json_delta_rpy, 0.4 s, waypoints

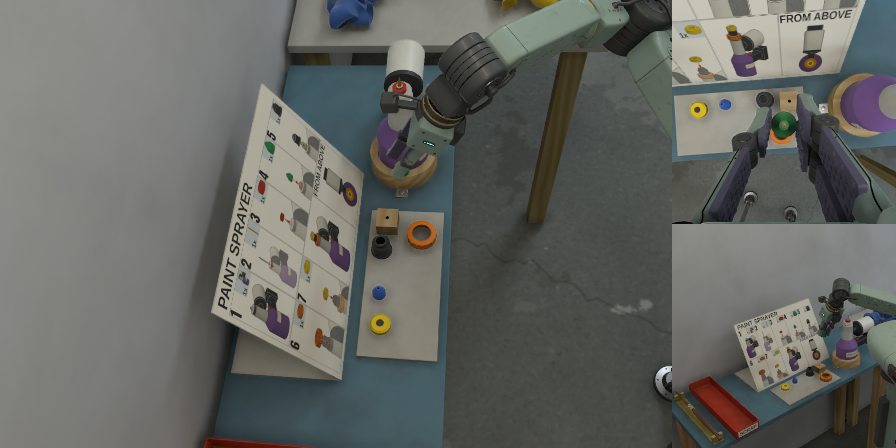R 728 131 238, 39 15 -91, 34 -94 0, 22. Base. Camera 380 692 1143, 36 -39 -85, -85 -52 -12

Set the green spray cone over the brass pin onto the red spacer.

{"arm": {"position": {"x": 47.1, "y": -81.6, "z": 47.0}, "rotation": {"roll": -0.2, "pitch": -0.2, "yaw": -0.1}, "grip": 0.00}, "base": {"forward": 0.1, "left": 0.0, "turn_left": 0.0}}
